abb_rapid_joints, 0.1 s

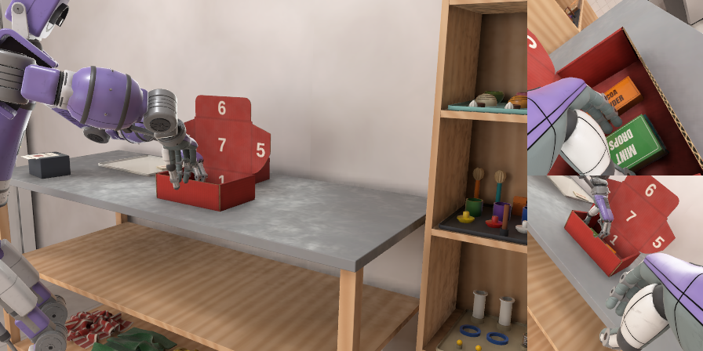R joints 75 96 -64 97 139 -56 -76, 404 -401 153, 9 15 -99, 52 84 17, 24, tips 15 27 124, 24 67 125, 6 66 125, -10 41 66. L joints 70 30 -58 100 48 -63 9, 517 18 39, 1 -1 -100, -68 73 -2, 55, tips 14 -8 125, 23 -78 126, 6 -77 126, -10 -43 56. Torso joints 439. Base. Camera 167 -1618 433, 34 92 -21, 94 -34 1
T_ROB_R: MoveAbsJ [74.7,96.0,-63.7,97.4,139.2,-55.8,-76.5], vmax, fine, tool0;
T_ROB_R: g_MoveTo 23.9;
T_ROB_R: Set_thumb [14.7,27.5,124.3];
T_ROB_R: Set_index [23.6,66.7,125.2];
T_ROB_R: Set_middle [6.4,66.2,125.1];
T_ROB_R: Set_ring [-10.3,40.7,65.8];
T_ROB_L: MoveAbsJ [70.2,30.4,-57.8,100.3,47.9,-63.0,9.2], vmax, fine, tool0;
T_ROB_L: g_MoveTo 54.8;
T_ROB_L: Set_thumb [14.2,-7.7,124.6];
T_ROB_L: Set_index [23.4,-77.7,125.6];
T_ROB_L: Set_middle [6.1,-77.2,125.6];
T_ROB_L: Set_ring [-10.2,-43.0,56.0];
Set_torso [439.4];
Set_base [0.0,0.0,0.0];

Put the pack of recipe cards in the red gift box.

T_ROB_R: g_MoveTo 23.4;
T_ROB_R: Set_thumb [14.7,27.1,124.3];
T_ROB_R: Set_middle [6.1,66.1,124.8];
T_ROB_R: Set_ring [-10.3,40.7,66.4];
T_ROB_L: MoveAbsJ [74.1,30.9,-55.6,104.1,51.0,-69.0,11.1], vmax, fine, tool0;
T_ROB_L: g_MoveTo 78.7;
T_ROB_L: Set_thumb [15.2,4.3,124.6];
T_ROB_L: Set_index [23.4,-94.7,125.6];
T_ROB_L: Set_middle [6.1,-94.1,125.6];
T_ROB_L: Set_ring [-10.2,-40.0,62.0];
Set_base [0.0,-0.1,0.0];
